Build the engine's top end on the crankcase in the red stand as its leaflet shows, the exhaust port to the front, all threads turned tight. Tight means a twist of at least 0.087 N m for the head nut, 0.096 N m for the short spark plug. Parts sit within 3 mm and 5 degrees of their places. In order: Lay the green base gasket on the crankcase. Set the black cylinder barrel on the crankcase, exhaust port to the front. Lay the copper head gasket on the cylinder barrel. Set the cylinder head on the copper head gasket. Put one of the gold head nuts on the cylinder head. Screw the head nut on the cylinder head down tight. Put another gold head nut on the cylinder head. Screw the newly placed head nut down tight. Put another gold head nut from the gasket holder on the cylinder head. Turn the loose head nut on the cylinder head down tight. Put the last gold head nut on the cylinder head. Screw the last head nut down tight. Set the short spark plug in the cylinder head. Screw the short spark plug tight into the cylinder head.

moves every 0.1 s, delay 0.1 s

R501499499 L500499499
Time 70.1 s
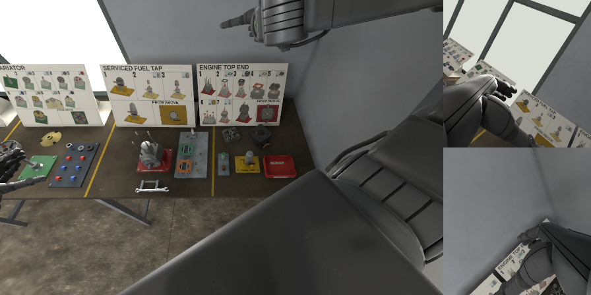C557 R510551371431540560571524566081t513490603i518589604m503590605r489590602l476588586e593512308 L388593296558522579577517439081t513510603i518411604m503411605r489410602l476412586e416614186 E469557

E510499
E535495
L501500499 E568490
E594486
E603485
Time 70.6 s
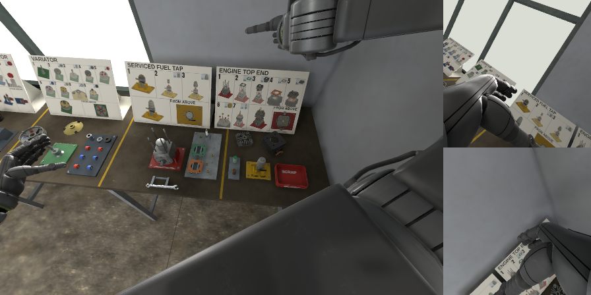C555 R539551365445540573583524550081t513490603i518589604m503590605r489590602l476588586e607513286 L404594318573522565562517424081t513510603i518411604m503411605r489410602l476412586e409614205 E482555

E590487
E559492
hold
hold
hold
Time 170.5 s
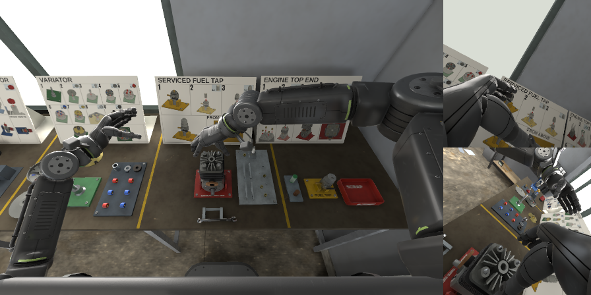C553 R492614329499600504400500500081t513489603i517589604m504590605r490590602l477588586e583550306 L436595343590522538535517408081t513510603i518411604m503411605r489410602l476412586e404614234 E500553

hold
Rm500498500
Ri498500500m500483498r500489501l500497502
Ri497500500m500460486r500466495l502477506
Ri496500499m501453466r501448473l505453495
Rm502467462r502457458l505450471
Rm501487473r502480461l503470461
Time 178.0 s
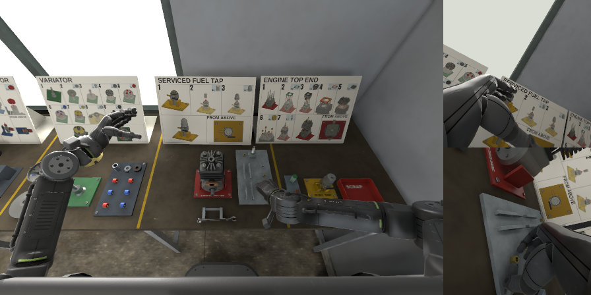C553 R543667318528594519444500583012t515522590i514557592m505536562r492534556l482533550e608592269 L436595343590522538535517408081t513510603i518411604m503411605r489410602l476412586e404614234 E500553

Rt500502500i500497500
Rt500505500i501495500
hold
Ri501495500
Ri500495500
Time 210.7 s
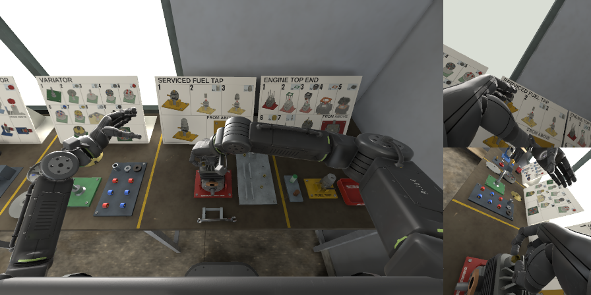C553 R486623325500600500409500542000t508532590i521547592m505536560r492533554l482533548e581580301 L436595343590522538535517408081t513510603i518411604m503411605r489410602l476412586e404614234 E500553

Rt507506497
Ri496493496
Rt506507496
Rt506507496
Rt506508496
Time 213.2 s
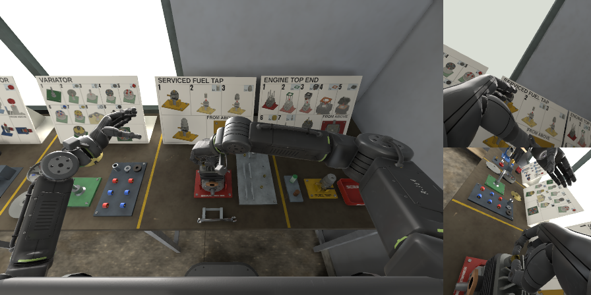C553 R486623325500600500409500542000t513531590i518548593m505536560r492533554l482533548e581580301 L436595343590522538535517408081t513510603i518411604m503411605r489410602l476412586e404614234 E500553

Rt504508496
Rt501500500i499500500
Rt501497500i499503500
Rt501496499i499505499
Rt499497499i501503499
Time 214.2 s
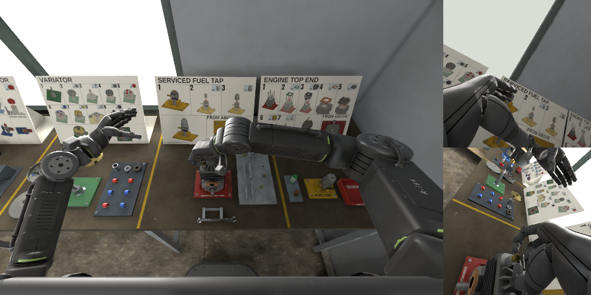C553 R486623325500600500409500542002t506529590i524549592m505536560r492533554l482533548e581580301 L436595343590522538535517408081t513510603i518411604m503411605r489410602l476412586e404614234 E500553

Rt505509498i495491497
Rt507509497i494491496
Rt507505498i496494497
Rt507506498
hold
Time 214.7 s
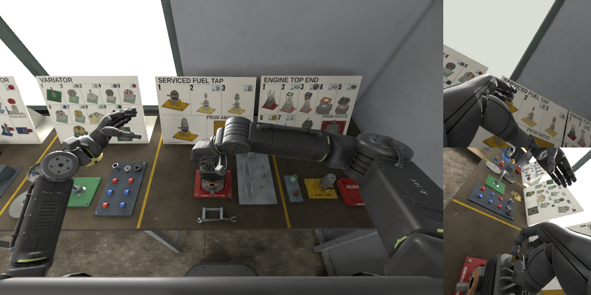C553 R486623325500600500409500542000t510531590i521547592m505536560r492533554l482533548e581580301 L436595343590522538535517408081t513510603i518411604m503411605r489410602l476412586e404614234 E500553

Rt506507497i497493496
Rt506507496
Rt506507496i496493496
Rt506508495
hold
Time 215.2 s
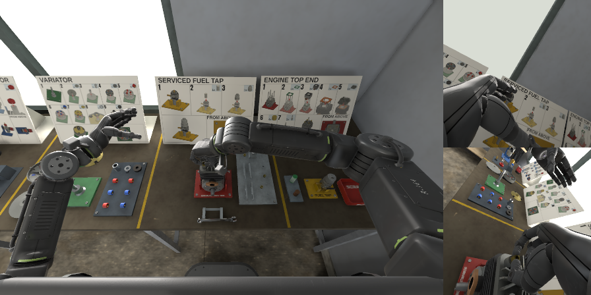C553 R486623325500600500409500542000t514530590i516548593m505536560r492533554l482533548e581580301 L436595343590522538535517408081t513510603i518411604m503411605r489410602l476412586e404614234 E500553

hold
Rt501498499i500501499
Rt501496499i500504499
Rt500496500
Rt497497500i503503500
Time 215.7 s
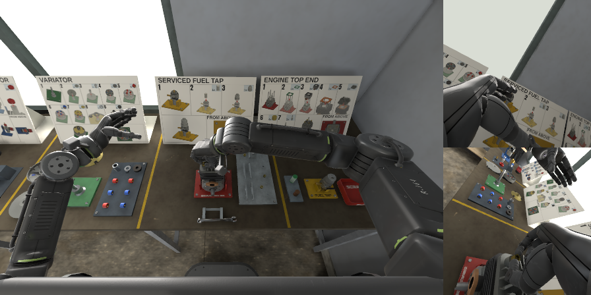C553 R486623325500600500409500542004t516527589i515551592m505536560r492533554l482533548e581580301 L436595343590522538535517408081t513510603i518411604m503411605r489410602l476412586e404614234 E500553

Rt493499500i506500500
Rt490502500i508497500
Rt493504500i506496500
Rt498505500i502495500
Rt504508499i497492498
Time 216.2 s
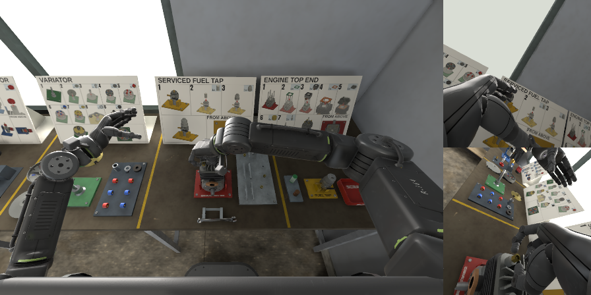C553 R486623325500600500409500542002t506529590i524549592m505536560r492533554l482533548e581580301 L436595343590522538535517408081t513510603i518411604m503411605r489410602l476412586e404614234 E500553

Rt506509497i494490496
Rt507506498
Ri496494497
hold
Rt506507496
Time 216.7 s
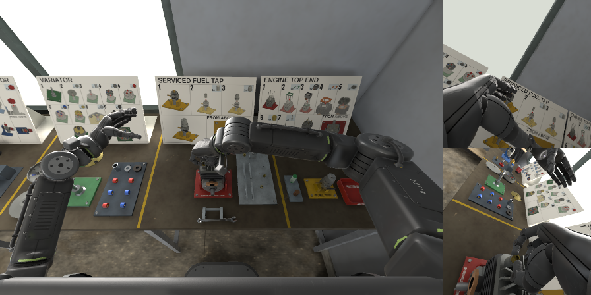C553 R486623325500600500409500542000t510531591i520547593m505536560r492533554l482533548e581580301 L436595343590522538535517408081t513510603i518411604m503411605r489410602l476412586e404614234 E500553

Ri498493495
Rt506507496
Ri498492495
hold
Rt504508496
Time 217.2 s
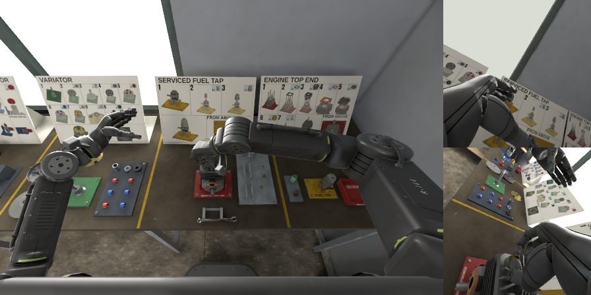C553 R486623325500600500409500542000t514530590i517548593m505536560r492533554l482533548e581580301 L436595343590522538535517408081t513510603i518411604m503411605r489410602l476412586e404614234 E500553

Rt501499499i498500499
Rt501496499i498503499
Ri498504499
Rt499497500i501503500
Rt495499500i505501500
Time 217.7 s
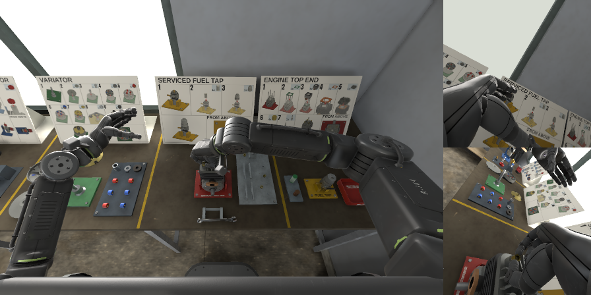C553 R486623325500600500409500542005t516527590i515552592m505536560r492533554l482533548e581580301 L436595343590522538535517408081t513510603i518411604m503411605r489410602l476412586e404614234 E500553

Rt491501500i508498500
Rt491503500i508497500
Rt495504500i504496500
Rt501507499i498493498
Rt506509498i495491497
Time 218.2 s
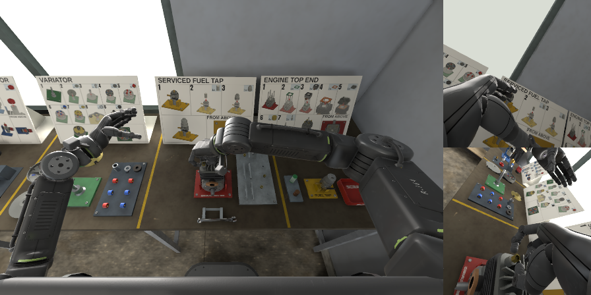C553 R486623325500600500409500542000t506530590i524549592m505536560r492533554l482533548e581580301 L436595343590522538535517408081t513510603i518411604m503411605r489410602l476412586e404614234 E500553

Rt507509497i495491496
Rt507505498i496493497
hold
Rt507506497
Rt507507496i497493495
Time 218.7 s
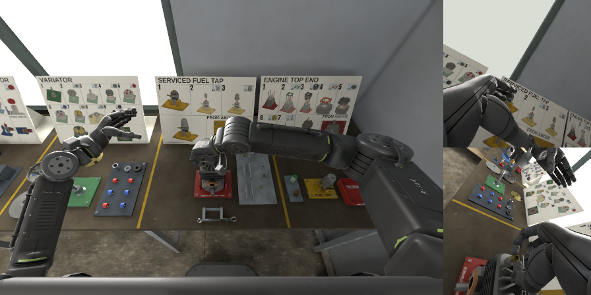C553 R486623325500600500409500542000t510531591i521547593m505536560r492533554l482533548e581580301 L436595343590522538535517408081t513510603i518411604m503411605r489410602l476412586e404614234 E500553

Ri497493495
Rt506507496
Ri498492495
Rt505508496
Rt504508496
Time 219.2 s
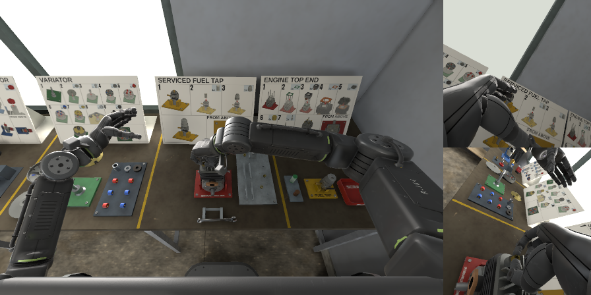C553 R486623325500600500409500542000t514530590i517548593m505536560r492533554l482533548e581580301 L436595343590522538535517408081t513510603i518411604m503411605r489410602l476412586e404614234 E500553

Rt501497499i498502499
Rt501496499i498504499
R501500498t500496500i499504500
Rt496498500i503502500
Rt492500500i507499500
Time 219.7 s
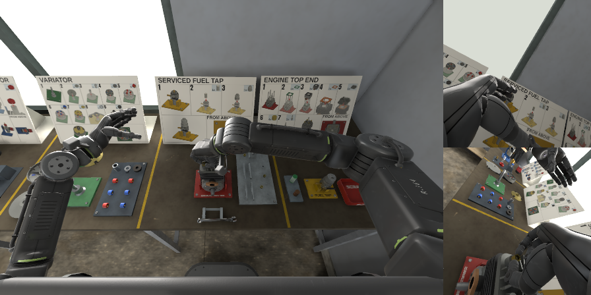C553 R486623325500600500409500542005t516527590i515552592m505536560r492533554l482533548e581580301 L436595343590522538535517408081t513510603i518411604m503411605r489410602l476412586e404614234 E500553

Rt491502500i509497500
Rt494503500i506496500
Rt499505500i501494499
Rt504508498i496492497
Rt506510497i494491496
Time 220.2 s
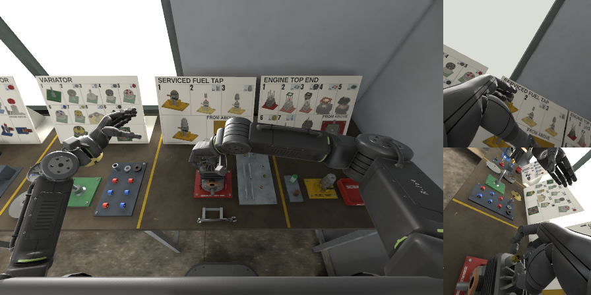C553 R486623325500600500409500542000t507531590i523547592m505536560r492533554l482533548e581580301 L436595343590522538535517408081t513510603i518411604m503411605r489410602l476412586e404614234 E500553

Rt507506498
Ri496494497
hold
Rt506507497
Rt505507496
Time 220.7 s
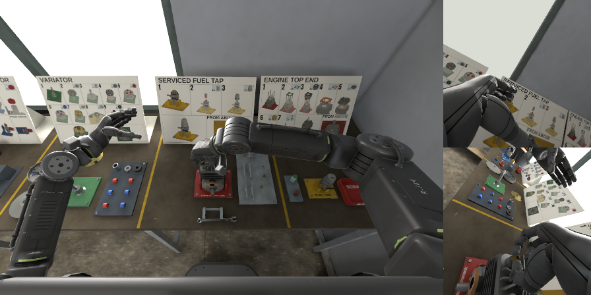C553 R486623325500600500409500542000t512531591i519547593m505536560r492533554l482533548e581580301 L436595343590522538535517408081t513510603i518411604m503411605r489410602l476412586e404614234 E500553

Rt505508495i498493495
Ri498492495
Rt504508495
hold
Rt501498500i499500500
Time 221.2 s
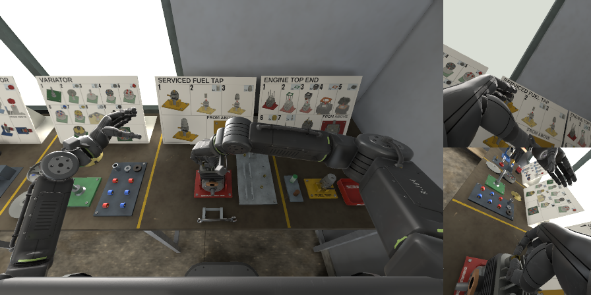C553 R486623325500600500409500542000t515530590i517548593m505536560r492533554l482533548e581580301 L436595343590522538535517408081t513510603i518411604m503411605r489410602l476412586e404614234 E500553

Rt501496500i498504500
hold
Rt497497499i501503499
Rt493499499i506500499
Rt491501500i509498500
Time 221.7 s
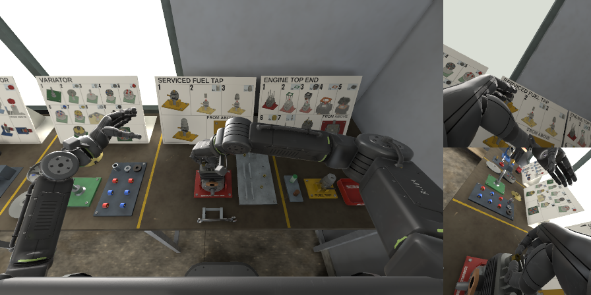C553 R486623325500600500409500542006t514526590i516552592m505536560r492533554l482533548e581580301 L436595343590522538535517408081t513510603i518411604m503411605r489410602l476412586e404614234 E500553

Rt491503500i507497500
Rt497505500i503495499
Rt502508499i497493498
Rt507509498i495490497
Rt507507498i495492497
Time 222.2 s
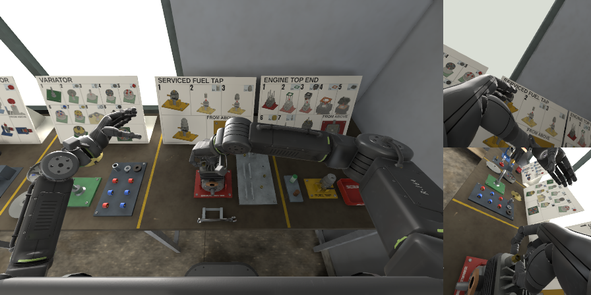C553 R486623325500600500409500542000t507532590i522546592m505536560r492533554l482533548e581580301 L436595343590522538535517408081t513510603i518411604m503411605r489410602l476412586e404614234 E500553

Rt507505498
hold
Rt507506496i497493495
Ri497493495
Rt506507496
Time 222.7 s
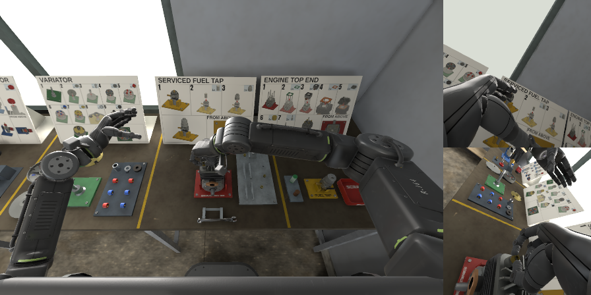C553 R486623325500600500409500542000t511531591i520547593m505536560r492533554l482533548e581580301 L436595343590522538535517408081t513510603i518411604m503411605r489410602l476412586e404614234 E500553

Rt506508496
Ri498492496
hold
Rt502499499i498500499
Rt502497499i499503499
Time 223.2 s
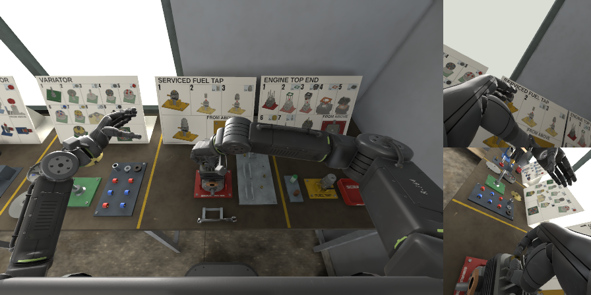C553 R486623325500600500409500542000t515530590i516549593m505536560r492533554l482533548e581580301 L436595343590522538535517408081t513510603i518411604m503411605r489410602l476412586e404614234 E500553

Rt502496499i499504499
Rt499497500i500503500
Rt495498500i504501500
Rt491500500i508499500
Rt490503500i508497500
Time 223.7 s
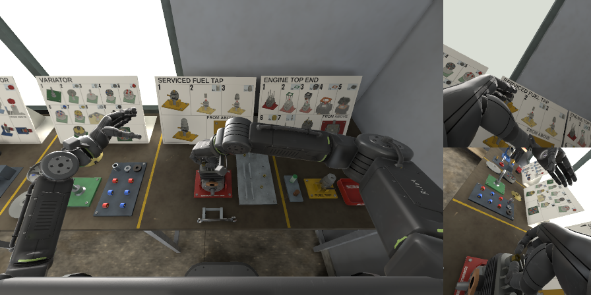C553 R486623325500600500409500542006t513526590i518552592m505536560r492533554l482533548e581580301 L436595343590522538535517408081t513510603i518411604m503411605r489410602l476412586e404614234 E500553

Rt494504500i504496500
Rt500506500i499494499
Rt506509498i496491497
Rt507509497i495491496
Rt506506498
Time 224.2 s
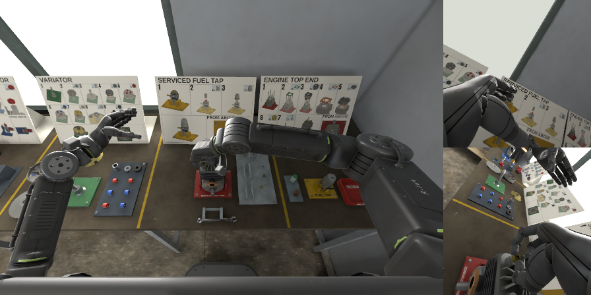C553 R486623325500600500409500542000t508532590i522546592m505536560r492533554l482533548e581580301 L436595343590522538535517408081t513510603i518411604m503411605r489410602l476412586e404614234 E500553

Rt507505497
Rt507506497i497493496
Rt507506496
Ri496493495
Rt506507496
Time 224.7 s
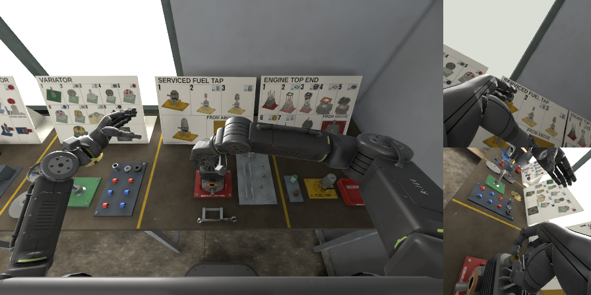C553 R486623325500600500409500542000t511531591i521547593m505536560r492533554l482533548e581580301 L436595343590522538535517408081t513510603i518411604m503411605r489410602l476412586e404614234 E500553

Rt505508496
Rt504508496i500492496
hold
Rt501498499i500501499
Rt501496499i500504499
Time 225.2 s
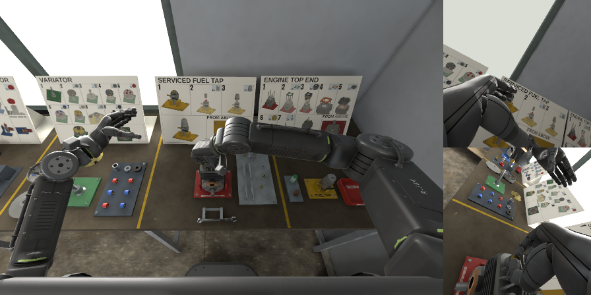C553 R486623325500600500409500542000t515530590i515549593m505536560r492533554l482533548e581580301 L436595343590522538535517408081t513510603i518411604m503411605r489410602l476412586e404614234 E500553

hold
Rt497497500i503502500
Rt492499500i506500500
Rt490502500i508497500
Rt493504500i506496500
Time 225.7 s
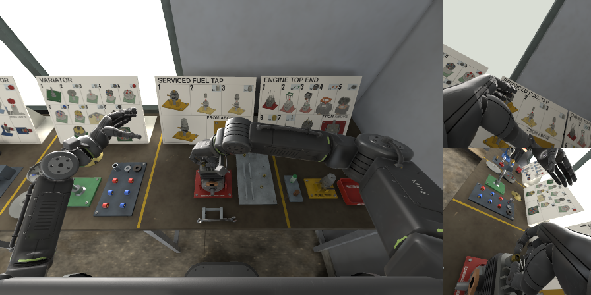C553 R486623325500600500409500542005t511526589i520552592m505536560r492533554l482533548e581580301 L436595343590522538535517408081t513510603i518411604m503411605r489410602l476412586e404614234 E500553

Rt498505500i502495499
Rt504508499i497493498
Rt507509498i495491497
Rt507506498
hold
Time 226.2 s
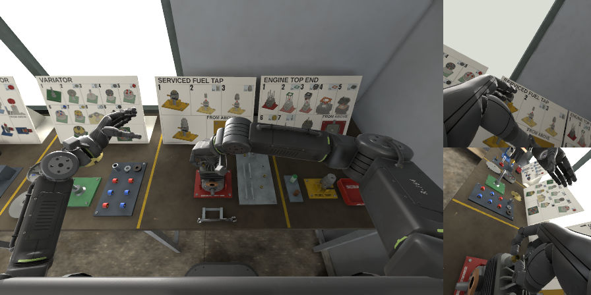C553 R486623325500600500409500542000t508532590i522546592m505536560r492533554l482533548e581580301 L436595343590522538535517408081t513510603i518411604m503411605r489410602l476412586e404614234 E500553

Ri496494496
Rt507506497
Rt507506496i496493495
hold
Rt506507495i497492495
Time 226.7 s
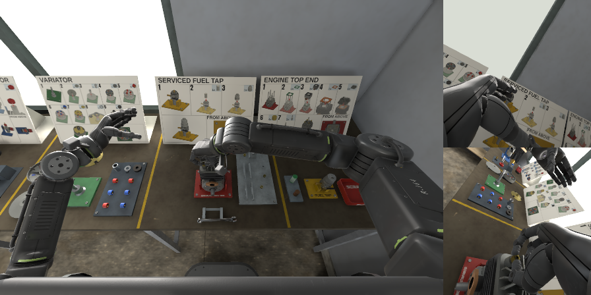C553 R486623325500600500409500542000t512531591i520547593m505536560r492533554l482533548e581580301 L436595343590522538535517408081t513510603i518411604m503411605r489410602l476412586e404614234 E500553

Rt505508496
hold
Rt502499500i499500500
Rt501497500i499503500
Rt501496500i499504500
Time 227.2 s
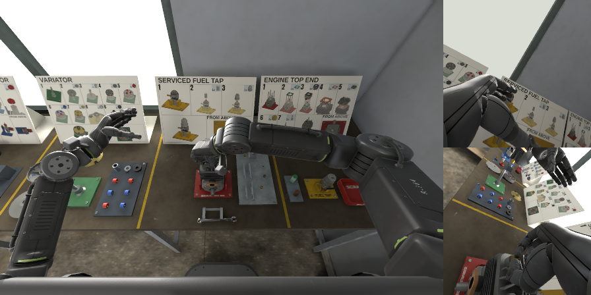C553 R486623325500600500409500542001t516530590i516549593m505536560r492533554l482533548e581580301 L436595343590522538535517408081t513510603i518411604m503411605r489410602l476412586e404614234 E500553

R501500499t498497499i501503499
Rt494499500i505501500
Rt491501500i508498500
Rt491503500i507497500
Rt496504500i504495499
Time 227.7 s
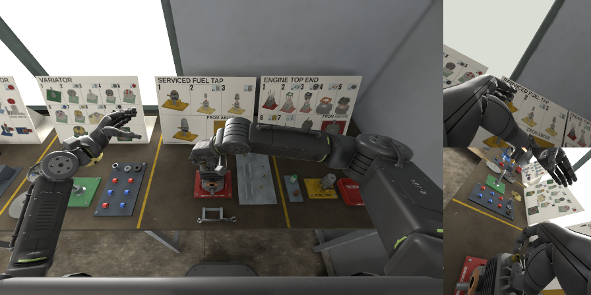C553 R486623325500600500409500542004t509527590i522551593m505536560r492533554l482533548e581580301 L436595343590522538535517408081t513510603i518411604m503411605r489410602l476412586e404614234 E500553

Rt502507499i499493498
Rt506509498i495491497
Rt507509497i495491496
Rt507506498i496494497
hold
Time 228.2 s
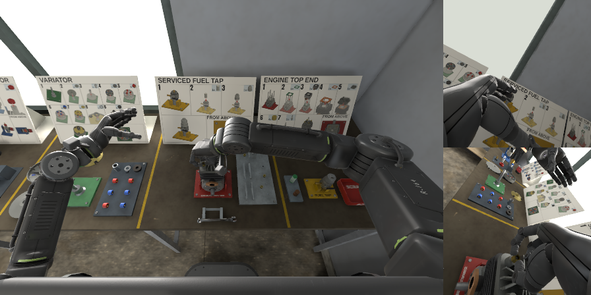C553 R486623325500600500409500542000t508532590i523545592m505536560r492533554l482533548e581580301 L436595343590522538535517408081t513510603i518411604m503411605r489410602l476412586e404614234 E500553

Rt507506497i495494496
Rt507506496
Ri497493495
Rt505508495
Rt505508495
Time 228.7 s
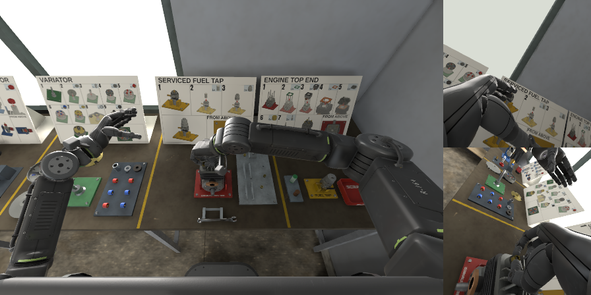C553 R486623325500600500409500542000t513530591i518548593m505536560r492533554l482533548e581580301 L436595343590522538535517408081t513510603i518411604m503411605r489410602l476412586e404614234 E500553

hold
hold
Rt501497500i498502500
Rt501496500i497505500
Rt500496500i498504500
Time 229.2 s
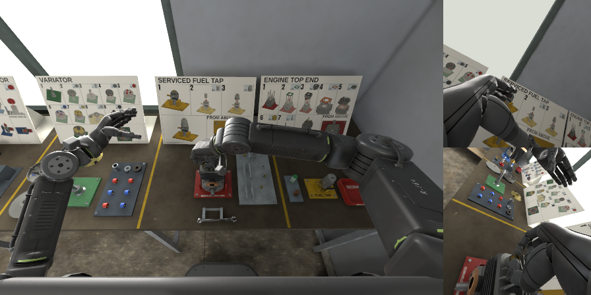C553 R486623325500600500409500542001t515529590i516549592m505536560r492533554l482533548e581580301 L436595343590522538535517408081t513510603i518411604m503411605r489410602l476412586e404614234 E500553

Rt496498500i503502500
Rt492500500i507499500
Rt491502500i509497500
Rt494504500i506496500
Rt499506499i501494498
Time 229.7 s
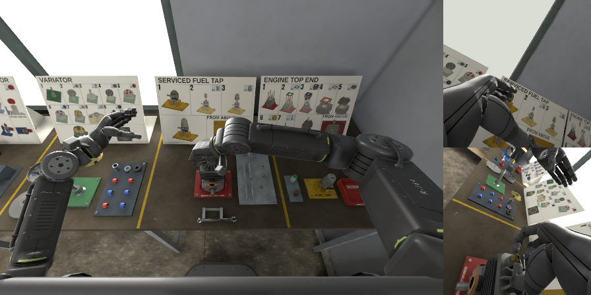C553 R486623325500600500409500542002t506528590i524550593m505536560r492533554l482533548e581580301 L436595343590522538535517408081t513510603i518411604m503411605r489410602l476412586e404614234 E500553

Rt505508498i496492497
Rt507509497i494491496
Rt507506498
hold
Ri497493496
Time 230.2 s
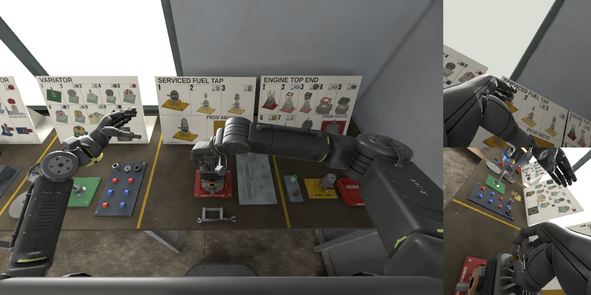C553 R486623325500600500409500542000t509531591i521547593m505536560r492533554l482533548e581580301 L436595343590522538535517408081t513510603i518411604m503411605r489410602l476412586e404614234 E500553

Rt506507496
Rt506507496
Ri497493495
Rt505508495
Rt505508495
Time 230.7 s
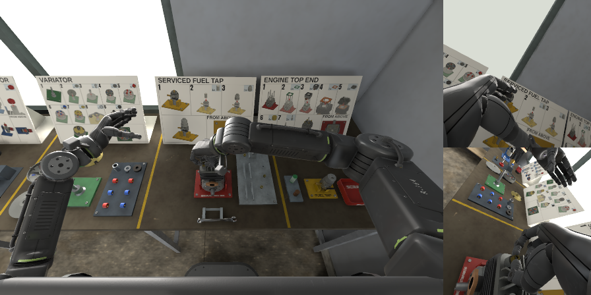C553 R486623325500600500409500542000t514530591i517548593m505536560r492533554l482533548e581580301 L436595343590522538535517408081t513510603i518411604m503411605r489410602l476412586e404614234 E500553

Ri500492496
Rt502499500i499500500
Rt501496500i498504500
hold
Rt498497499i502503499
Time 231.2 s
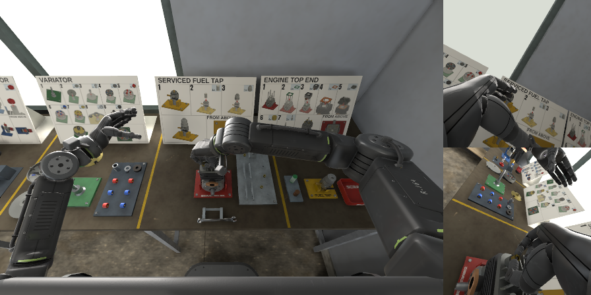C553 R486623325500600500409500542004t516527590i515551592m505536560r492533554l482533548e581580301 L436595343590522538535517408081t513510603i518411604m503411605r489410602l476412586e404614234 E500553

Rt494499500i506500500
Rt490501500i508498500
Rt491503500i507497500
Rt497505499i503495499
Rt503507499i498493498
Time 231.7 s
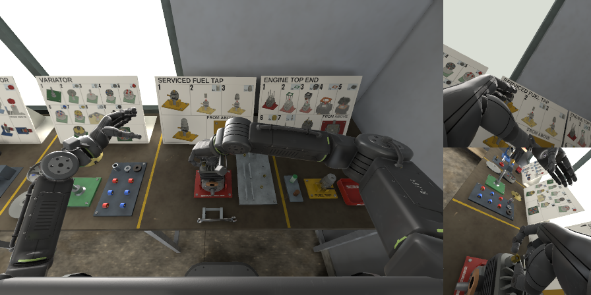C553 R486623325500600500409500542003t506528590i524550592m505536560r492533554l482533548e581580301 L436595343590522538535517408081t513510603i518411604m503411605r489410602l476412586e404614234 E500553

Rt507509498i495490497
Rt507507498i495492497
hold
Rt507506497
hold
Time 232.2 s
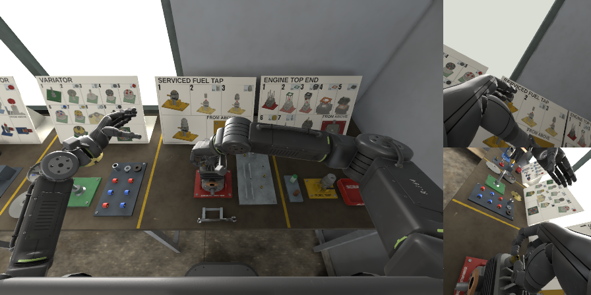C553 R486623325500600500409500542000t509531591i521546593m505536560r492533554l482533548e581580301 L436595343590522538535517408081t513510603i518411604m503411605r489410602l476412586e404614234 E500553

Rt506507496i496493495
Rt506507495
Rt506508495i497493495
hold
Rt504508496
